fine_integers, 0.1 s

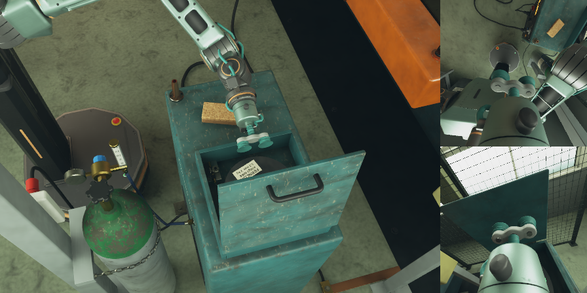R 557 -667 322, -4 -99 -11, -100 4 -4, 40. L 381 -72 562, 0 0 -100, 0 -100 0, 40. Camera 362 -1089 1095, 14 49 -86, 97 -26 1
55684,-66651,32175,12416,-13406,11545,4000,38120,-7181,56180,-31414,8,-1,4000

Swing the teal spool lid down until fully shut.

55646,-70903,33725,11611,-11892,12340,4000,38121,-7190,56172,-31409,8,7,4000
